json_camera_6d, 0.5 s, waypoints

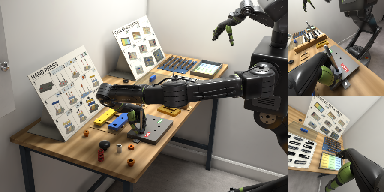R 425 -296 2013, -3 90 43, -69 -33 65, 96, tips 15 -12 123, 21 106 124, 4 106 125, -13 107 122, -28 104 102. L -16 139 1543, 27 94 19, -65 33 -69, 12, tips 16 -28 124, 15 -66 125, 6 -45 63, -10 -42 56, -22 -42 50. Base. Camera 828, 2 -90 -43
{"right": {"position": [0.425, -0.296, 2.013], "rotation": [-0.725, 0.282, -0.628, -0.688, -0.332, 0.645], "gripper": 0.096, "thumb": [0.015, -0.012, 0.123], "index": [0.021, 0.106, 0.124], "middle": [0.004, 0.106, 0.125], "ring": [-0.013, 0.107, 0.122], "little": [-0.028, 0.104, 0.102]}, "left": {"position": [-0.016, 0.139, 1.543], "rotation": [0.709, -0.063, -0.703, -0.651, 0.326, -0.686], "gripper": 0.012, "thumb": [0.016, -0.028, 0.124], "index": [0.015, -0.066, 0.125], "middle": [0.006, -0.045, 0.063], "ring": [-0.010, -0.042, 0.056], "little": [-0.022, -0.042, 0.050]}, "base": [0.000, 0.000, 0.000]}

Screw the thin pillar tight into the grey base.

{"right": {"position": [0.425, -0.296, 2.014], "rotation": [-0.725, 0.280, -0.629, -0.688, -0.331, 0.645], "gripper": 0.096, "thumb": [0.015, -0.012, 0.123], "index": [0.021, 0.106, 0.124], "middle": [0.004, 0.106, 0.125], "ring": [-0.013, 0.107, 0.122], "little": [-0.028, 0.104, 0.102]}, "left": {"position": [-0.012, 0.137, 1.546], "rotation": [-0.033, 0.055, -0.998, -0.999, -0.035, 0.031], "gripper": 0.000, "thumb": [0.015, -0.051, 0.116], "index": [0.019, -0.045, 0.117], "middle": [0.006, -0.045, 0.063], "ring": [-0.011, -0.042, 0.057], "little": [-0.022, -0.042, 0.050]}, "base": [0.000, 0.000, 0.000]}
